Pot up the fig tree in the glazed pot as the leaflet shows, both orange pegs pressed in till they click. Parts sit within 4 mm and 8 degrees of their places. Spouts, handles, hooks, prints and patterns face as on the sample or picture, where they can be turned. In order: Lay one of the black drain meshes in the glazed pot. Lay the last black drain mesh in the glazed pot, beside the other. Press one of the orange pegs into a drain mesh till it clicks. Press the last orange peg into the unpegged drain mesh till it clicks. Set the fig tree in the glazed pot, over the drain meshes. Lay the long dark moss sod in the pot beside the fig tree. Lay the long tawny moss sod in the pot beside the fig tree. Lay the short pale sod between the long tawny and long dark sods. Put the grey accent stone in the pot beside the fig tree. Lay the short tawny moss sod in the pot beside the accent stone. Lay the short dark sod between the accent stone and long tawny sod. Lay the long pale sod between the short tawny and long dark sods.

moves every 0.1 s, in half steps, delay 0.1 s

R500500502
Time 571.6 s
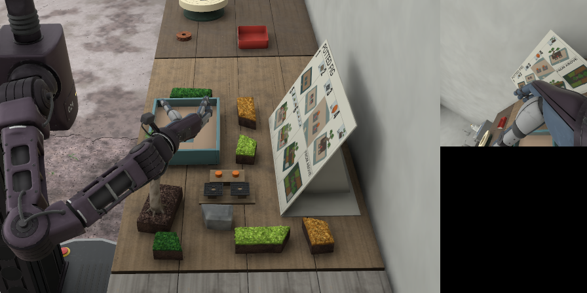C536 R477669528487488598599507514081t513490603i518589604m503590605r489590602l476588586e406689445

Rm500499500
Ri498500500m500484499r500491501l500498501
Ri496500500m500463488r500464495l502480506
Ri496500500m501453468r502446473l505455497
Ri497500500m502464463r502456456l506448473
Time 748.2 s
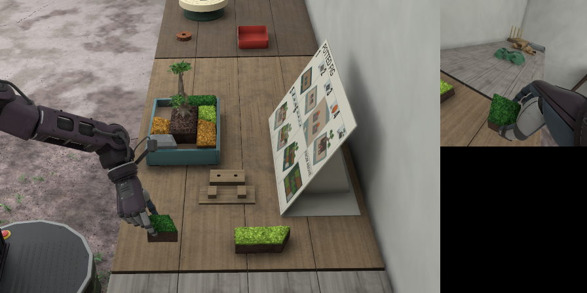C536 R459711475541591503507500400030t512510605i513567605m505538553r492535547l482535543e386638481

R474398505502470500500
R476410505500472500500
R480424505500476500500
R486446505500482500500
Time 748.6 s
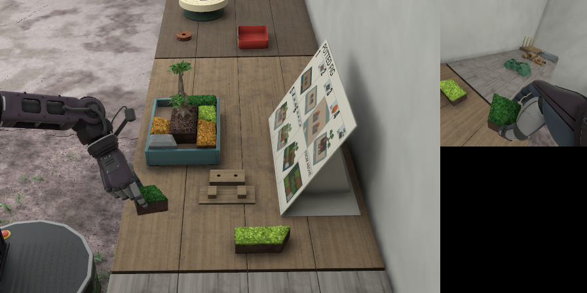C536 R454692476540591511527500404030t512510604i513567605m505538553r492535547l482535543e373628472

R492464504500488500500t503522497i502479496m500500499r500501499
R496482504
hold
hold
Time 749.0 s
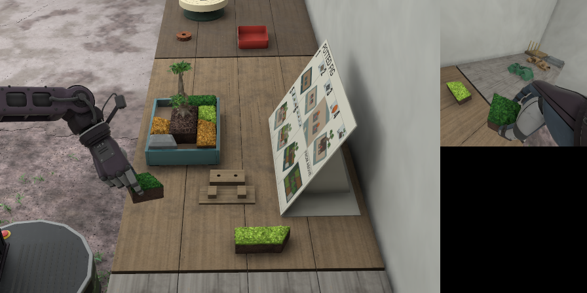C536 R453686477539591514534500406030t513510605i513567605m505538553r492535547l482535543e367626469

hold
B502498504
B509491514
B520482529
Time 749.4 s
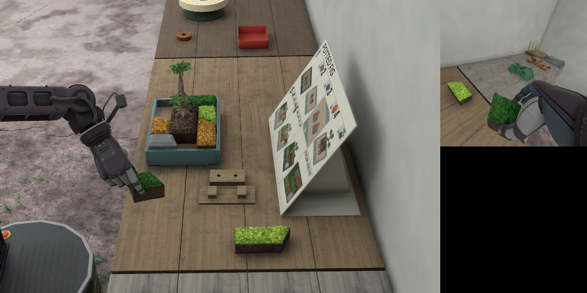C536 R453686477539591514534500406030t513510605i513567605m505538552r492536547l482535543e368626469

B530473543
B538467554
B543463562
B545462565
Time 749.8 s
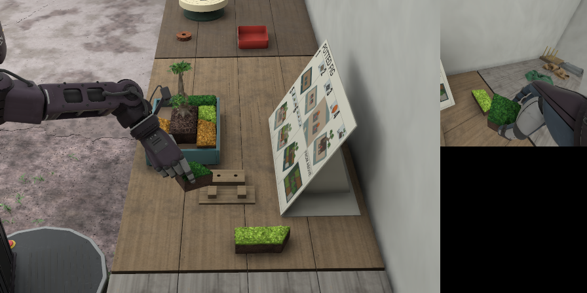C536 R483686487536591520547500412030t513510605i513567605m505538552r492536547l482535543e395626467

R496494506500500498500 B546461566
B542464560
B537469553
B529475542
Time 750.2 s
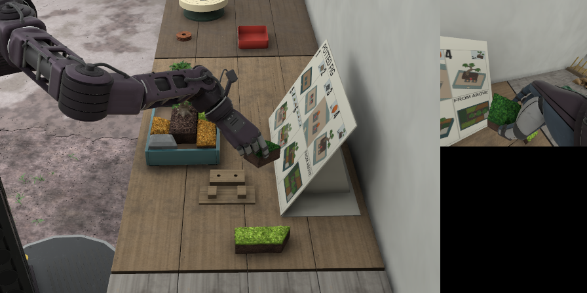C536 R520686507532591527563500423030t513510605i513567605m505538552r492536547l482535543e437626470

B520483529
Rt501521496r499501500 B509492514
hold
hold
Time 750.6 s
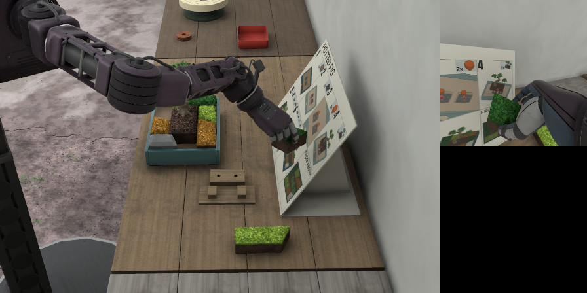C536 R533686517530591529569500428030t513510605i513567605m505538552r492536547l482535543e457626475

hold
hold
hold
hold
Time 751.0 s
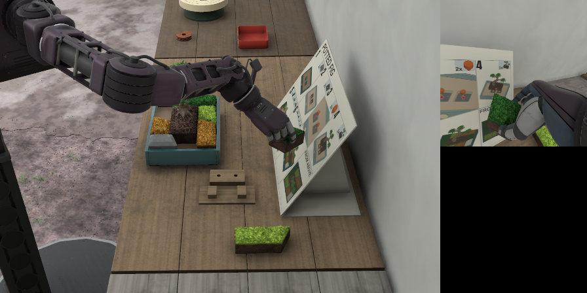C536 R532686517530591529569500428030t513510605i513567605m505538552r491536547l482535543e456626475

hold
R492498504500494500500
R486500507500486500500
R476502513500474500500
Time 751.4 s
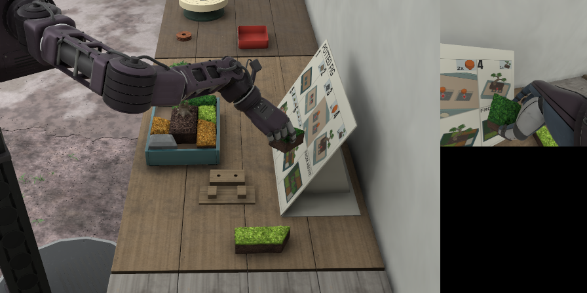C536 R532686517529591530571500429030t513510605i513567605m505538552r491536547l482535543e456626475

R465504517498462500500
R455504524498450500500
R449506526500442500500
R447506528500438500500
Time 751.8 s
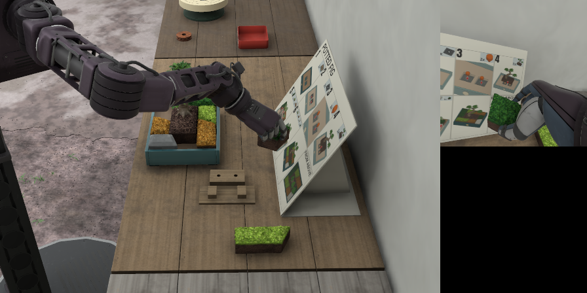C536 R524687521520591536588500452030t513510605i513567605m505538552r491536547l482535543e451626471

R447506530500438500500
R447506532498438500500
R447506532498438500500
R447508532500438500500
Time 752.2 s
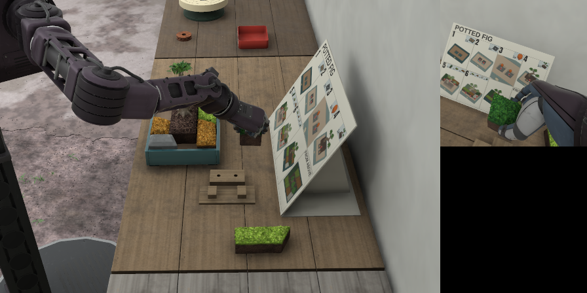C536 R513689527503592540600499494030t513510605i513567605m505538552r491536547l482535543e445626466

R447508530500438500500
R447508532498438500500
R447508534498436500500
R447508536500436500500
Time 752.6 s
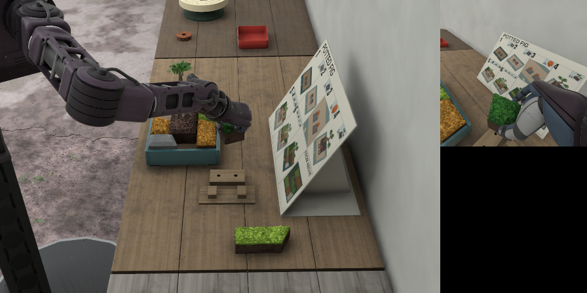C536 R504690532488592538595499531030t513510605i513567605m505538552r491536547l482535543e443625464

R447510536500436500500
R447514540500438500500
R448520546500436500500
R450528556500436500500
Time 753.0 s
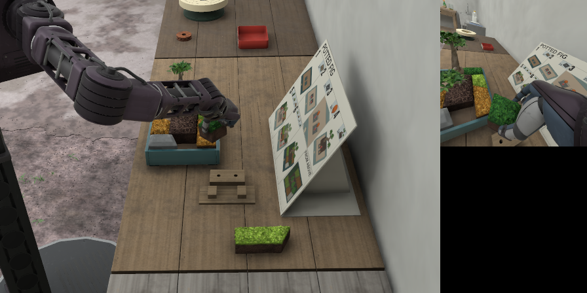C536 R492693540472592527569500572030t513510605i513567605m505538552r491536547l482535543e446626466

R454534562500436500500e556516546
R454540564500438502500e562516558
R456540564500440502500e560518564
R460536560500446500500e555524566
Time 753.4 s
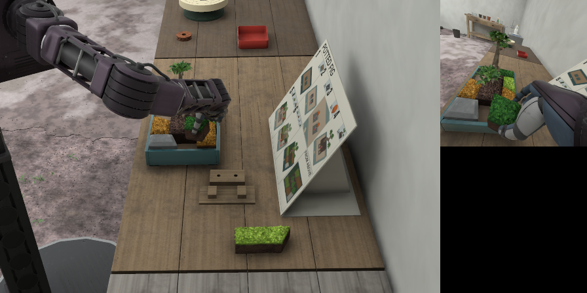C536 R482701552462592513532500595030t513510605i513567605m505538552r491536547l482535543e457629476

R466532549500454500500e542526558
R475522535500466500500
R483514523500478500500t500521496
R490506512500490500500
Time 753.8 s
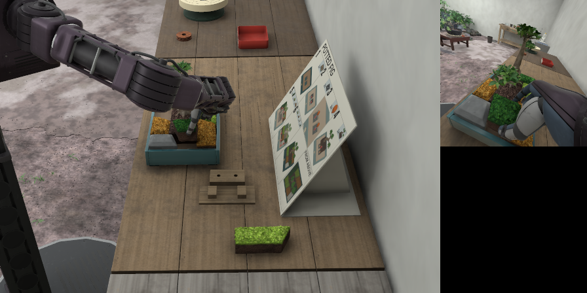C536 R476707560460592501503500600030t513510605i513567605m505538552r491536547l482535543e466634487

hold
hold
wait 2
R498500502
R498504502498502502500
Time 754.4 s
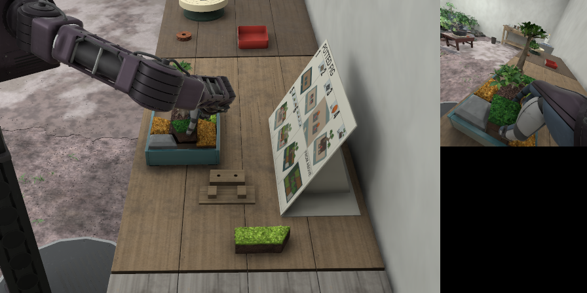C536 R476707561460592500500500600030t512510604i513567605m505538552r491536547l482535543e467635489

R498510502
R498516502500502502500
R498520502
R498522502t503521497
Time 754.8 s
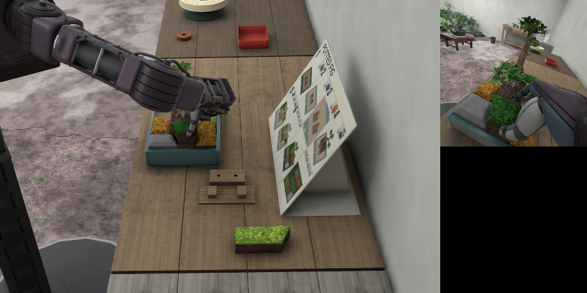C536 R476709561459591500501500600030t512510604i513567605m505538552r491536547l482535543e467636490

R498520502
R498518502
R498512502
R498508500
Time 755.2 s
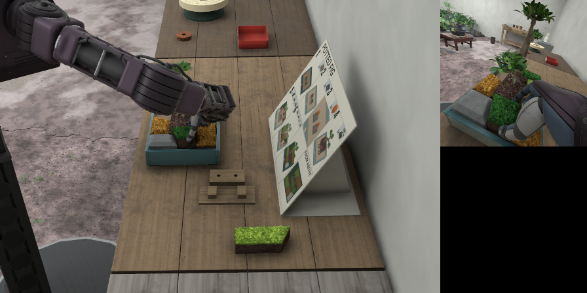C536 R476713562458591501502500600030t513510604i513567605m505538552r491536547l482535543e467638491

hold
hold
hold
Rt501511499i501489499
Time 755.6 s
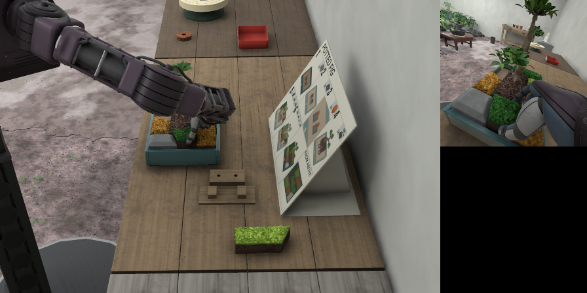C536 R476715561458591501502500600030t513509604i513567605m505538552r491536547l482535543e467639491

Rt499500500i500499500
Rt500498500i500502500
Rt500496500i500504500
hold
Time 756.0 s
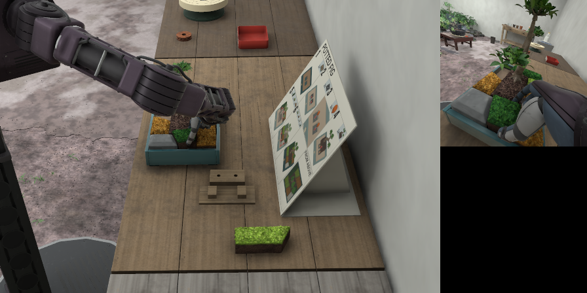C536 R476715561458591501502500600034t512507605i513569605m505538552r491536547l482535543e467639491

Rt500499500m500500501
R498496502t500501500m500499505r500500503l500499503
R498492502m500498506r500498505
R498482502m500499506r500499503l501498503
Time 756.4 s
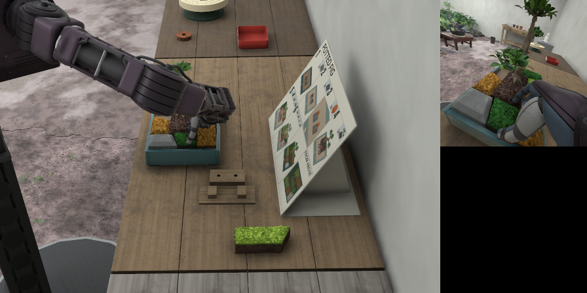C536 R476714562458591501502500600036t512506605i513571605m505537555r491536549l482534545e467639491

R498474500t500501500m500500505r500499504l501499504
R498472500m500501504r500499504
R498476500
R498484502r500500502l500500501
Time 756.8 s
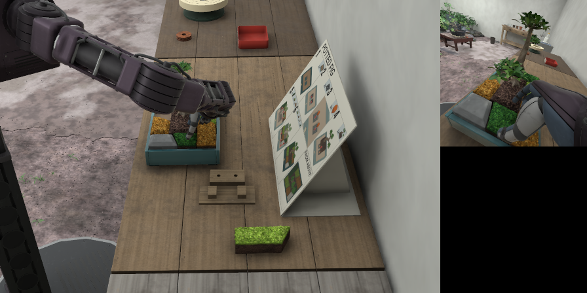C536 R476710561459591501502500600035t512506605i513571605m505536561r491534554l482533549e467637490

R498492502r500500501l500500501
hold
hold
R506496494498502496500t500494500i500506500
R515494485498506490500
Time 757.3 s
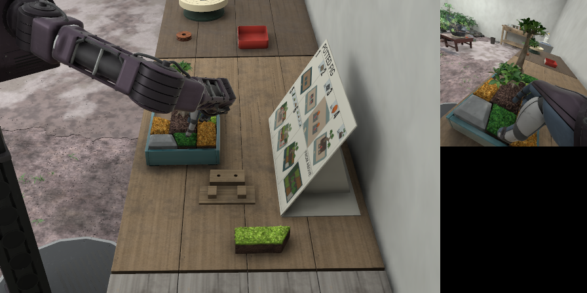C536 R476708562458591501502500600035t512507605i513571605m505537562r491534555l482533550e467636489

R533490469497512480500
R548486454495518472500
R564482442493524464500
R574480433488526458500
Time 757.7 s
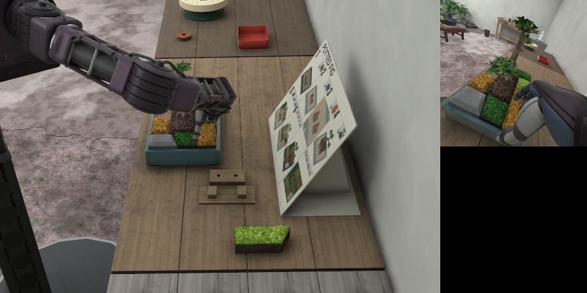C536 R481707557467594501508501600043t512501605i512577605m505537562r491534555l482533550e464633484

R571482425486522452500
R569484419486516450500
R561490414488508446500
R553496410488500444500
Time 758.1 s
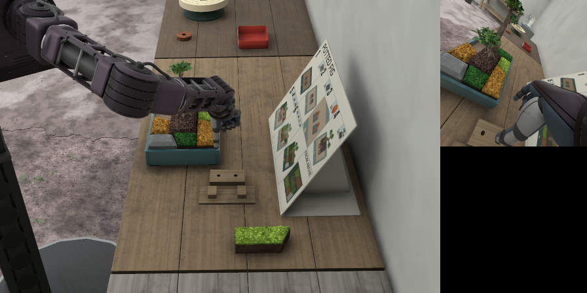C536 R498704540500600496526504597044t513500604i512577605m505537562r491534555l482533550e456629475

R546500404488494442500
R544502398488492440500
R542506396488490440500
R538510402490490442500
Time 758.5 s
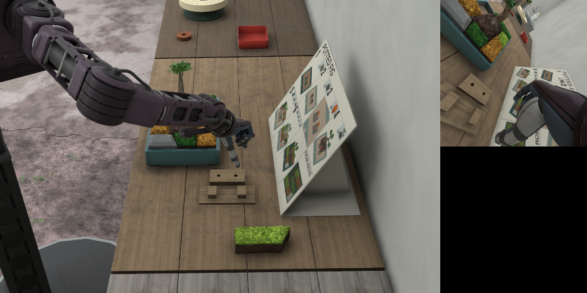C536 R510703521539591488525502597044t513500604i512577605m505537562r491534555l482533550e446627466

R527514421492492456500
R516516441495492470500
R510516454497492480500
R508516458497492482500
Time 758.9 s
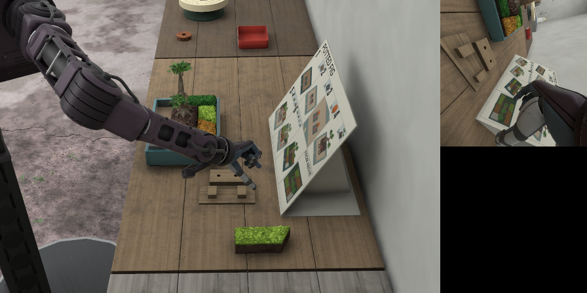C536 R516705504566574487519500598044t512500604i512577605m505537562r491534555l482533550e441626464

R506528446497490480500
R501546426497484478500
R497554416497480480500
R495552422497480482500
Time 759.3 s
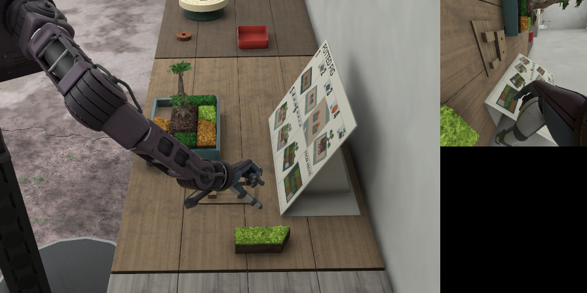C536 R518711492576564492511500599044t513500605i512577605m505537562r491534555l482533550e444628465

R494540442499484486500
R495526464500488490500
R497512482
R500504494
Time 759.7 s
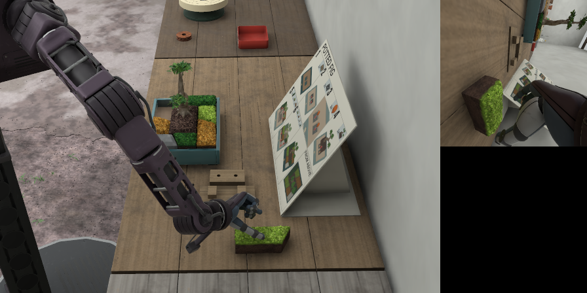C536 R517719479583556501499500600044t513500605i512577605m505537562r491534555l482533550e449637471

R500500498
hold
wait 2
R498502504
R498506504
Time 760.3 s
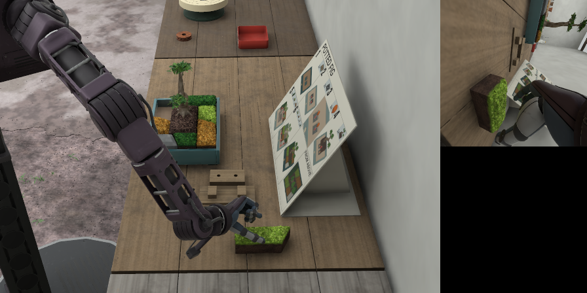C536 R517720478583556502498500600044t513500605i512577605m505537562r491534555l482533550e450638471

R498514502
R500518502
R500522504
R498522504
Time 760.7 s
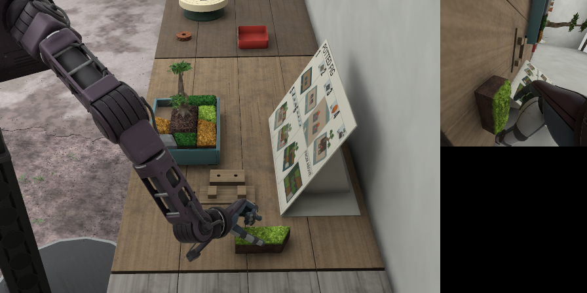C536 R517723478583556502498500600044t513500605i512577605m505537562r491534555l482533550e451641473

R498518502
R500510500
R500504502
hold
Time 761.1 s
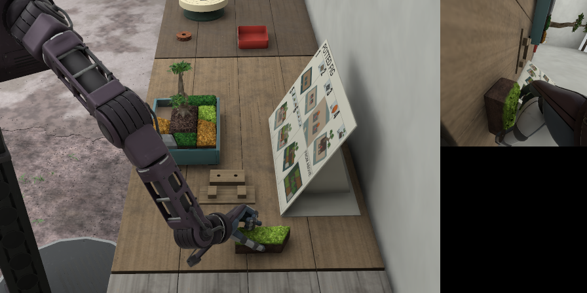C536 R517727478583556502498500600044t513500605i512577605m505537562r491534555l482533550e452645475

R498498502
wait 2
Rt500505500i500495500
hold
Ri500495500
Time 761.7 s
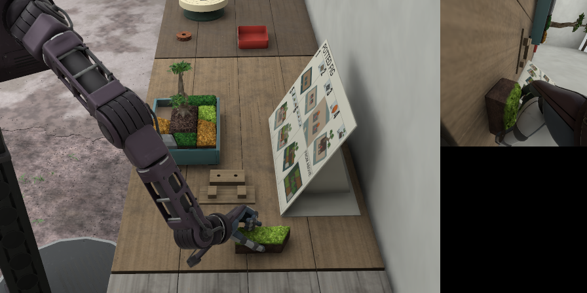C536 R517727478583556502498500600043t513501605i513576605m505537562r491534555l482533550e452645475

Rt500504500i500495500
Ri500495500
Rt500503500i500495500
Rt500503500i500495500
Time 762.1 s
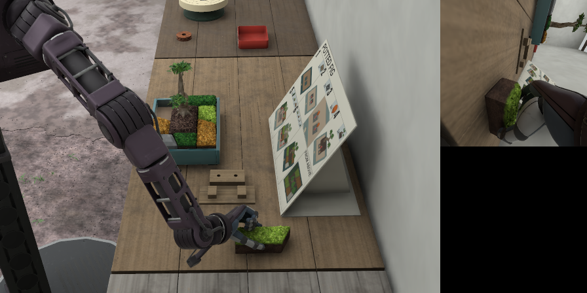C536 R517727478583556502498500600034t512507605i513569605m505537562r491534555l482533550e452645475

Rt500504500i500501500
Ri500495500
Rt501510500i501489499m500500498r500500498l500500498
Rt501514499i502483498m500500497l501500498
Ri502485498r500500498
Rt501516498i502484497m500500497r500500498l501501498
Rt501517498i501485497r500500498
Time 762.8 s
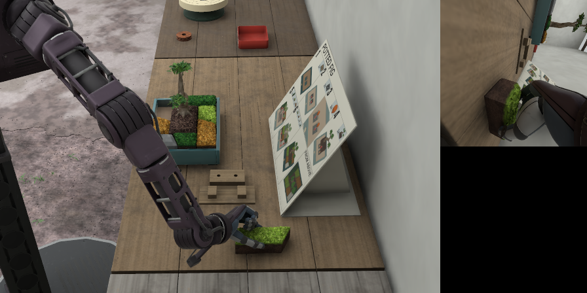C536 R517727478583556502498500600029t513509605i513565606m505537559r491534553l482533548e452645475

Rm500500497r500500498l500500498
Rr500500498l500500498
hold
Rm500500498r500500498l500501498
hold
R500496502m500500498r500501498l500501498
R500494502
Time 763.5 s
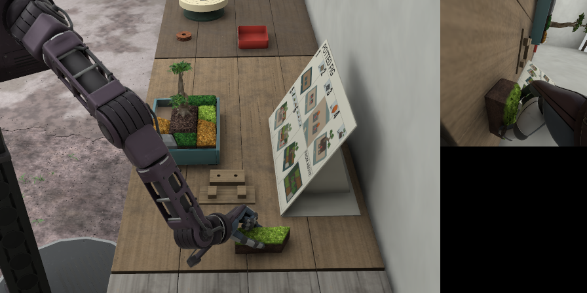C536 R517727479583556502498500600029t512510605i513565605m505537555r492534549l482534544e452645475

R500486502
R498474502m500501499r500501499l500501499
R500456502500502500500
R504434502500506500500
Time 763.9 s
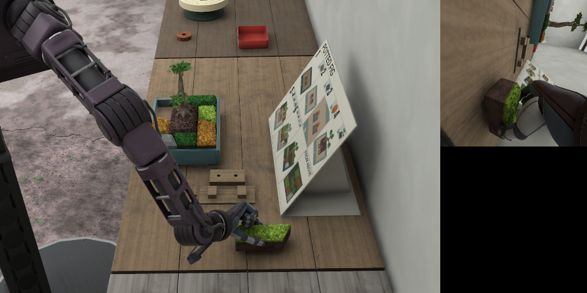C536 R517725478583556501498500600029t513510605i513565605m505537554r492535548l482535543e451643474

R510414502500510500500
R512400504498512500500
R514390503500514500500
R516386503500514498500
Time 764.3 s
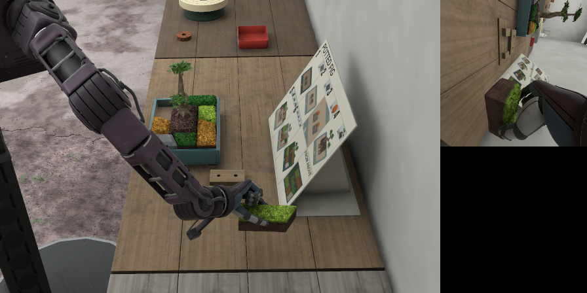C536 R520707478583556495506501600029t513510605i513565605m505538553r492536547l481535543e444630466

R516386501500514498500
R516388503500514500500
R516394503500514500500
R514406503500512500500
